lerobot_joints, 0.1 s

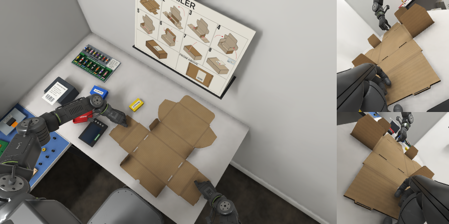R joints 44 49 -87 73 129 -32 -91, 453 -214 0, 3 11 -99, 27 95 12, 26, tips 13 13 90, 13 66 92, 5 36 62, -8 34 55, -17 33 50. L joints 30 46 -54 56 116 -57 -101, 463 304 0, 3 -12 -99, -23 96 -12, 26, tips 13 -13 90, 13 -66 92, 5 -37 62, -9 -34 56, -17 -33 50. Torso joints 833. Base. Camera 325 -120 1112, 29 23 -93, 61 -79 0
{"right_j1.pos": 44.5, "right_j2.pos": 48.8, "right_j3.pos": -87.2, "right_j4.pos": 72.7, "right_j5.pos": 129.2, "right_j6.pos": -32.3, "right_j7.pos": -91.3, "right_grip.pos": 32, "right_thumb_x.pos": 13.2, "right_thumb_y.pos": 12.7, "right_thumb_z.pos": 90.4, "right_index_x.pos": 13.3, "right_index_y.pos": 65.9, "right_index_z.pos": 91.8, "right_middle_x.pos": 5.0, "right_middle_y.pos": 36.5, "right_middle_z.pos": 62.5, "right_ring_x.pos": -7.9, "right_ring_y.pos": 34.1, "right_ring_z.pos": 55.4, "right_little_x.pos": -17.4, "right_little_y.pos": 33.1, "right_little_z.pos": 50.0, "left_j1.pos": 30.0, "left_j2.pos": 46.0, "left_j3.pos": -53.7, "left_j4.pos": 56.4, "left_j5.pos": 115.6, "left_j6.pos": -56.8, "left_j7.pos": -100.8, "left_grip.pos": 32, "left_thumb_x.pos": 13.4, "left_thumb_y.pos": -12.8, "left_thumb_z.pos": 90.3, "left_index_x.pos": 13.2, "left_index_y.pos": -65.7, "left_index_z.pos": 91.5, "left_middle_x.pos": 4.8, "left_middle_y.pos": -36.5, "left_middle_z.pos": 62.4, "left_ring_x.pos": -8.6, "left_ring_y.pos": -33.8, "left_ring_z.pos": 55.6, "left_little_x.pos": -17.5, "left_little_y.pos": -32.8, "left_little_z.pos": 50.2, "t1.pos": 833.0, "forward.pos": 0.0, "left.pos": 0.0, "turn_left.pos": 0.0}

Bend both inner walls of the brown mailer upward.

{"right_j1.pos": 44.7, "right_j2.pos": 47.4, "right_j3.pos": -87.9, "right_j4.pos": 72.6, "right_j5.pos": 128.4, "right_j6.pos": -31.3, "right_j7.pos": -90.1, "right_grip.pos": 31, "right_thumb_x.pos": 13.3, "right_thumb_y.pos": 13.2, "right_thumb_z.pos": 91.3, "right_index_x.pos": 13.2, "right_index_y.pos": 65.8, "right_index_z.pos": 91.7, "right_middle_x.pos": 5.0, "right_middle_y.pos": 36.5, "right_middle_z.pos": 62.6, "right_ring_x.pos": -8.0, "right_ring_y.pos": 34.0, "right_ring_z.pos": 55.0, "right_little_x.pos": -17.7, "right_little_y.pos": 33.1, "right_little_z.pos": 49.7, "left_j1.pos": 30.9, "left_j2.pos": 45.7, "left_j3.pos": -56.2, "left_j4.pos": 57.2, "left_j5.pos": 116.3, "left_j6.pos": -55.1, "left_j7.pos": -99.9, "left_grip.pos": 32, "left_thumb_x.pos": 14.0, "left_thumb_y.pos": -13.0, "left_thumb_z.pos": 90.6, "left_index_x.pos": 13.1, "left_index_y.pos": -65.5, "left_index_z.pos": 91.5, "left_middle_x.pos": 4.9, "left_middle_y.pos": -36.5, "left_middle_z.pos": 62.7, "left_ring_x.pos": -8.6, "left_ring_y.pos": -33.9, "left_ring_z.pos": 55.8, "left_little_x.pos": -17.0, "left_little_y.pos": -32.9, "left_little_z.pos": 50.3, "t1.pos": 831.9, "forward.pos": 0.0, "left.pos": 0.0, "turn_left.pos": 0.0}
